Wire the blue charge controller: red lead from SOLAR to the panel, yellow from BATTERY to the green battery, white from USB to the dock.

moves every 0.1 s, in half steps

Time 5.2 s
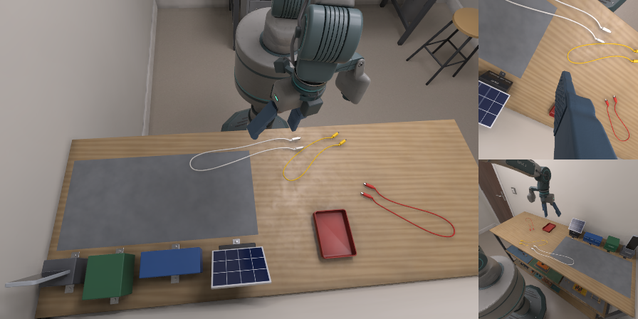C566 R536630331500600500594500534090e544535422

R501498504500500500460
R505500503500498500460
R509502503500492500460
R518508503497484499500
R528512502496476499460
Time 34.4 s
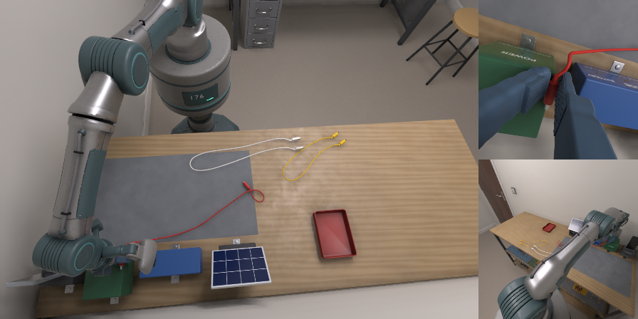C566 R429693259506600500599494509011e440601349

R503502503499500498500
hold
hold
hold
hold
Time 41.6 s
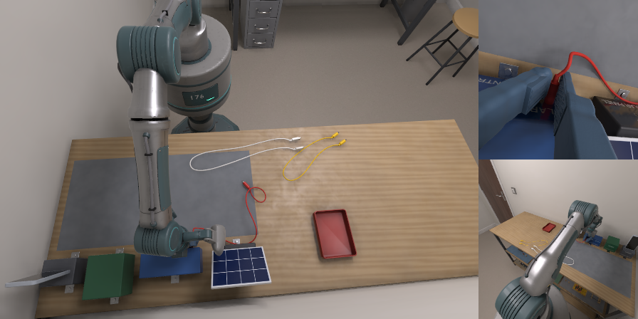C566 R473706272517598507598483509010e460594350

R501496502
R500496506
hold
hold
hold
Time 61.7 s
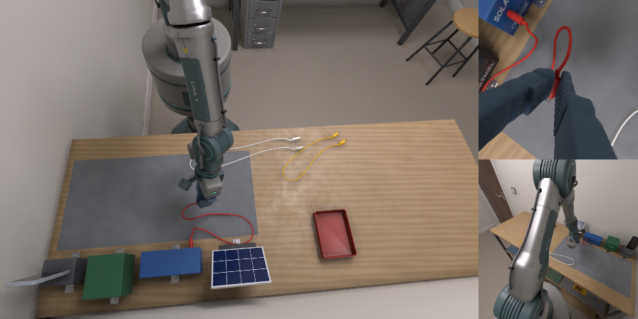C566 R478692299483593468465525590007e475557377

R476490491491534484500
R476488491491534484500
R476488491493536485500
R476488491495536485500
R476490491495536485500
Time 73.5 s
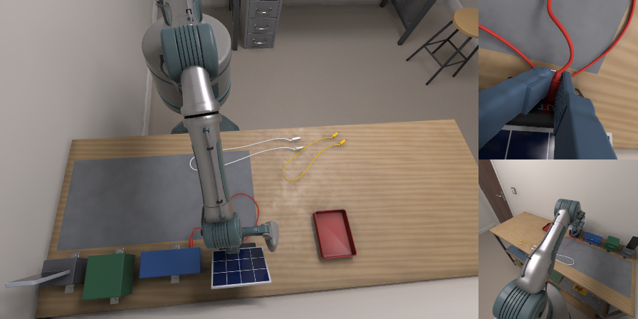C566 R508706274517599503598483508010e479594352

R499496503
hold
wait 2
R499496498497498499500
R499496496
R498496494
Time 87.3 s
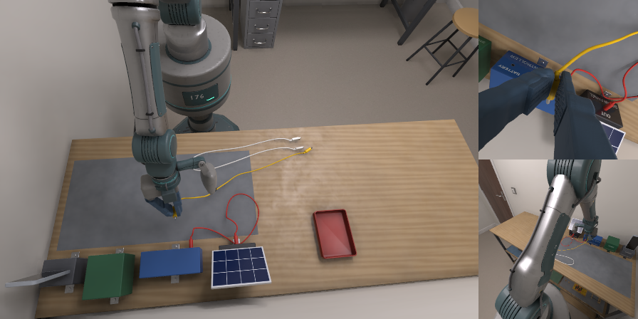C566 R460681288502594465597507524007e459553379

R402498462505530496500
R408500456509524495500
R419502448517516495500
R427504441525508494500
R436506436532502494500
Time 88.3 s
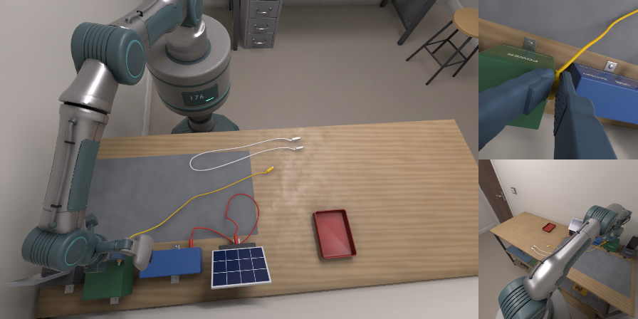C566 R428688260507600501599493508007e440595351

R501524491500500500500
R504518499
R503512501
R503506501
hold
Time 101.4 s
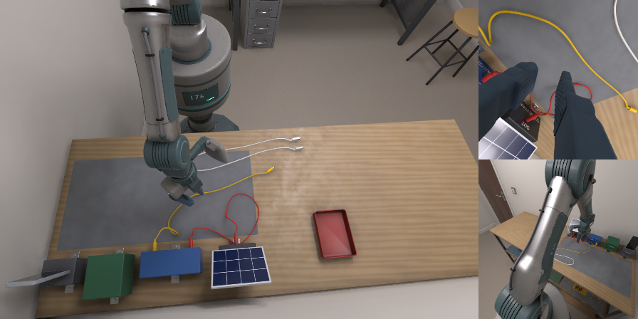C566 R478684305514599494562496578026e462554378

R556496539490462503500
R556496539490462503500
R558496538490462503500
R558498538490464503500
R556498537490464503500
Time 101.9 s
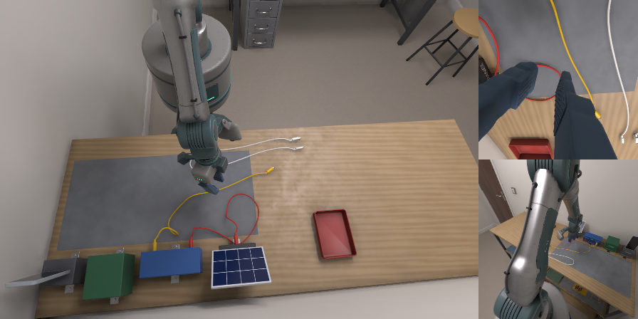C566 R491684314513599490535505593026e470550384

R556496537490462503500
R556496539492462502500
R556496539491462505500
R556498537491462505500
R556498537491462505500
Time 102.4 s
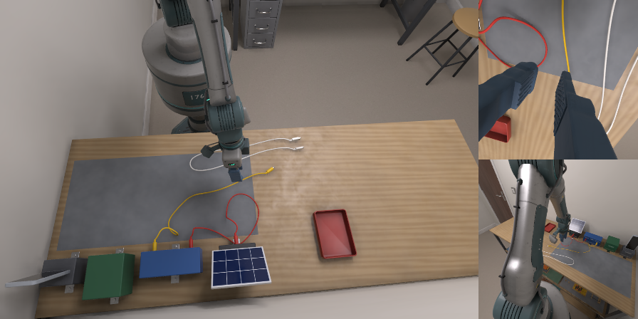C566 R507684324513598485498515599026e477547390

R556496537491464505500
R556496537491464505500
R556496537491462505500
R556498537491462505500
R556498537491462505500
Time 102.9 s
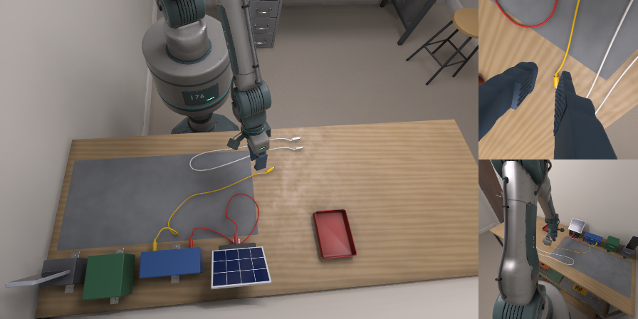C566 R522684334514597482464522591026e484545396

R551500534494466506500
R545504528499470509500
R535514518508478512500
R525528507517486515500
R516538497524492517500
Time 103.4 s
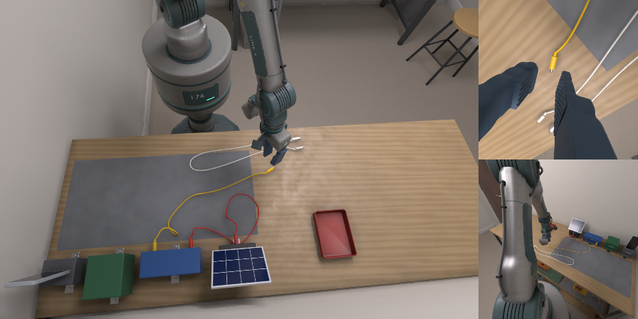C566 R532688339506599490443512582026e493549395

R508542491529496520500
R503544491532500521500
R503544491532500521500
R503542491529500520500
R501538491527500519500
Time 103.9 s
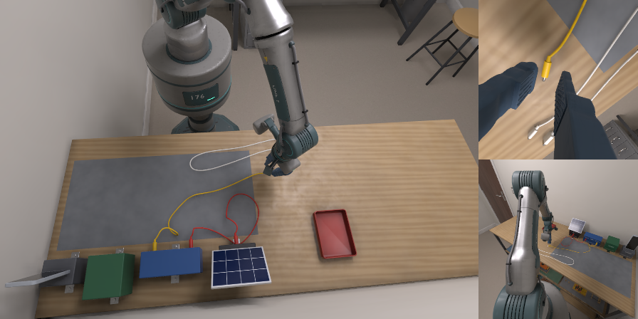C566 R534700336487597518444478579026e503567380

R500530494521502514500
R501522496514500510500
R499510498506500506500
hold
hold
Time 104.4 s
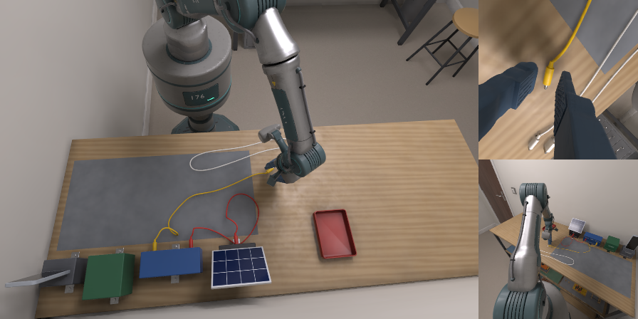C566 R535704335480594527446466577026e508578374

hold
hold
hold
R496500499
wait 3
R497504503504498501488
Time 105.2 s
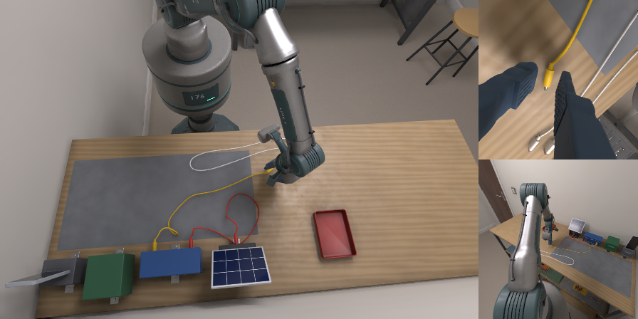C566 R534705334480594527446466577026e508578373

R495512506508496504500
R494522506510496505500
R495524506510496505500
R495524506508496504500
R497520503503498503500
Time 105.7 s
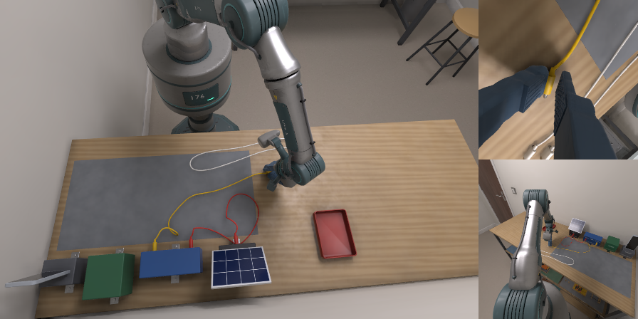C566 R534710335476591533445459573014e510585370

R499516503503500501500
R499516503
R498512501
R497514503501500502500
hold
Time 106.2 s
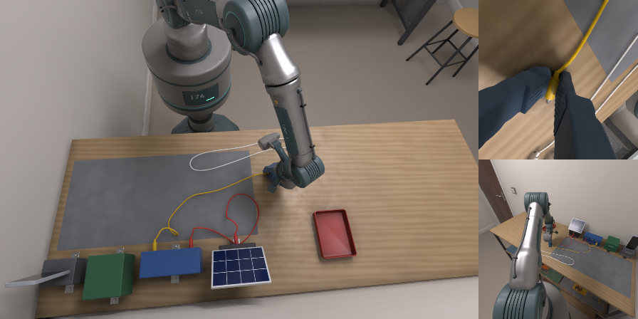C566 R534713335474591534445458572011e511588369

hold
hold
R494512506503500501497
hold
hold
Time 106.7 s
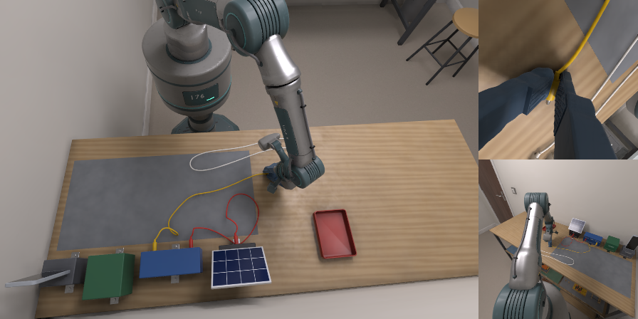C566 R534713335474591534445458572008e511588369

hold
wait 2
R494508506
R494504508
R490496509
R489486512
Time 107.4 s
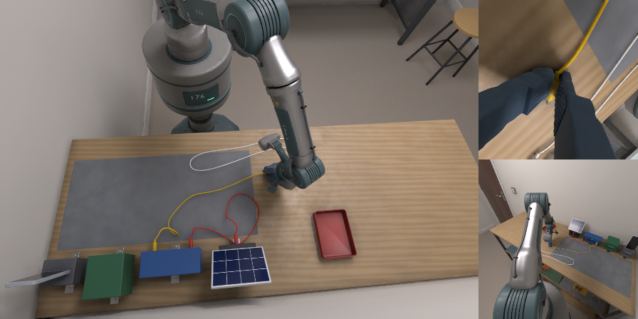C566 R534713336474590535445456571008e511588369

R490472509500502500500
R489460504498504501500
R480458496494508502500
R471462488490514503500
R460470481487522504500
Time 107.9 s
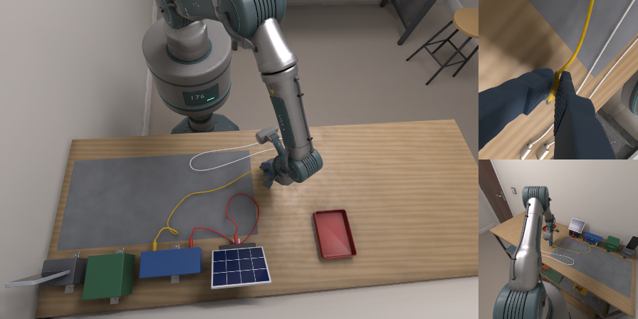C566 R530705335475591533450459576007e507580371

R454478475483528507500
R449482470479532507500
R447484471479532507500
R447482471478532505500
R449484470480532504500
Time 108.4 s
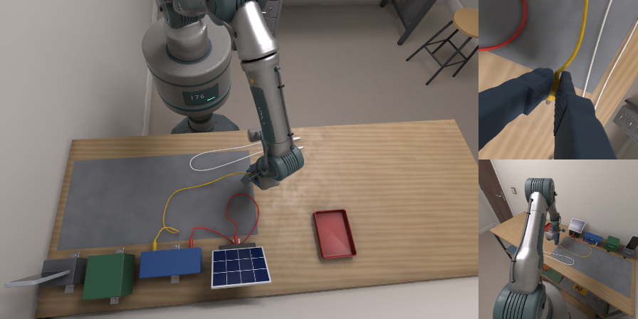C566 R518701329477594524473470592007e498572372

R449484470480534504500
R449484470480534504500
R449484470480534502500
R449484470479532500500
R447484471481532500500
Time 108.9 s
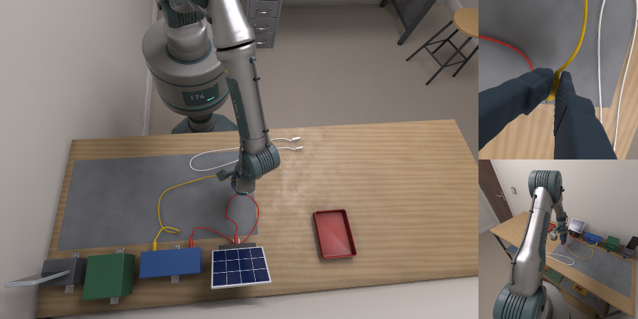C566 R505697320481597514504487599007e489566373

R449482470481534500500
R449484470483534499500
R449484470483534499500
R449484470482534497500
R449484472482534497500
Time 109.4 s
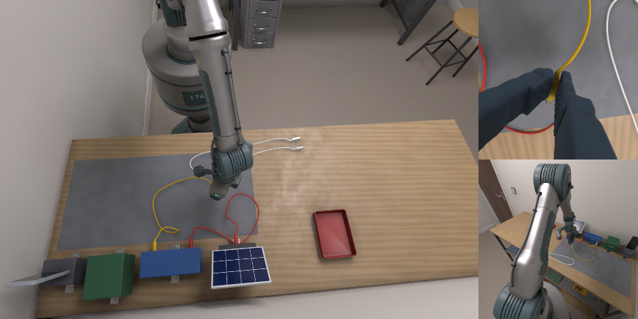C566 R490694311486599502537504593007e480561374

R449482472482534495500
R449484472482534495500
R449484470482534495500
R450484470484534495500
R450482470483534493500
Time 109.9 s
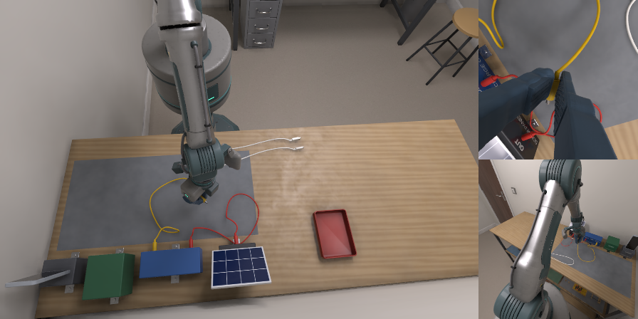C566 R478690303489599491562514577007e471558375

R449484472483534493500
R449484472484534490500
R451484471484534490500
R450484470484534490500
R449484472484534488500
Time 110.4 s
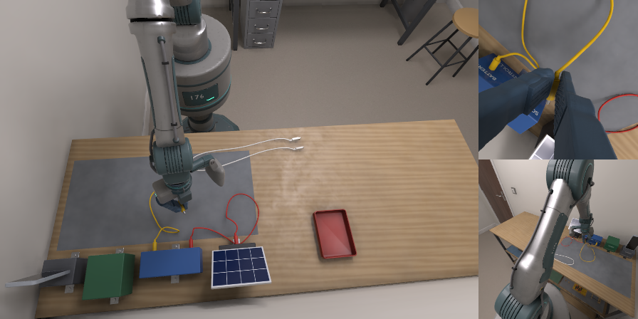C566 R464686294493598480586516549007e463556375

R449482472484534488500
R451482471486534488500
R450484470486532488500
R450486468488532487500
R449488464496526487500
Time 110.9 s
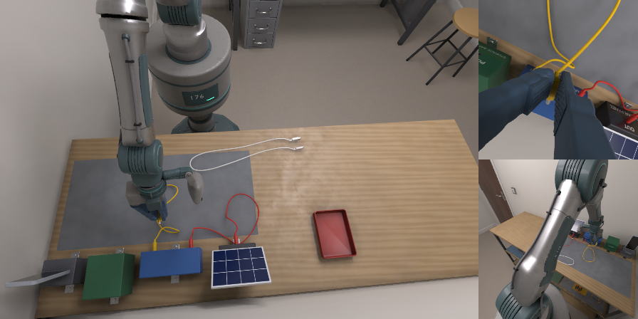C566 R450683285497595469598509519007e455556375

R447492458505520488500
R441498447515512489500
R441504441524506490500
R442508437529500493500
R447508439530498495500
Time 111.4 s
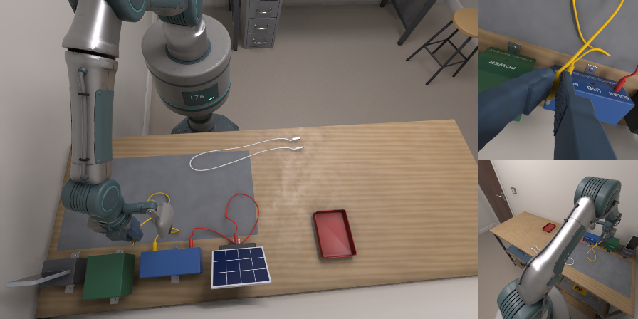C566 R437683273503598482600498509007e445572363

R456512447525500494500
R468520453520500496500
R483526468510500499500
R496528480504500501500
R502522493
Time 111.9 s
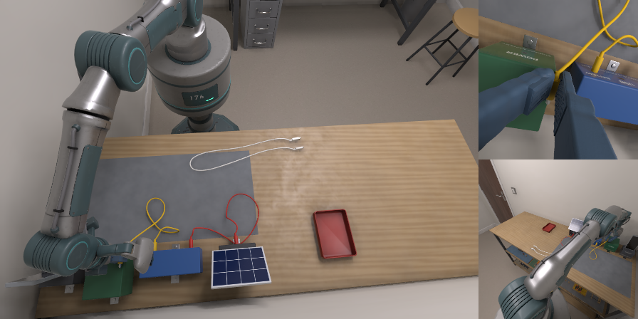C566 R428689259507600501599493509007e440599350

R504518499
R503510501
R503508503
R503510503
hold
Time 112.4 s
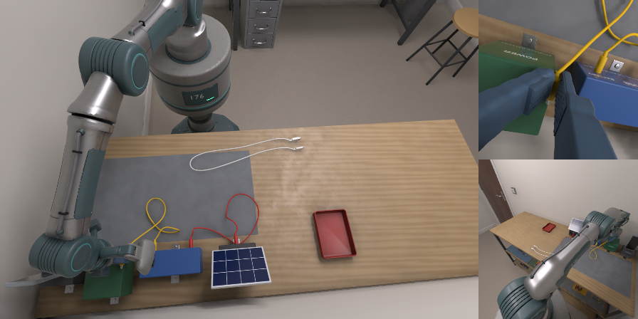C566 R428691259507600501599493509007e440602349

hold
R501498502500500500500
hold
hold
R501498504498500501500
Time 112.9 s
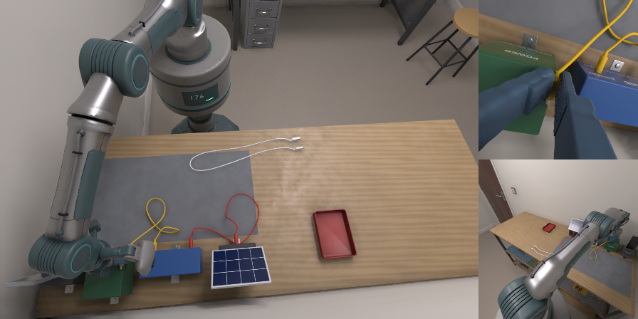C566 R428691259507600501599493509007e440602349

R501496504
hold
hold
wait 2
R501500504502500499504
R504506505501500497500
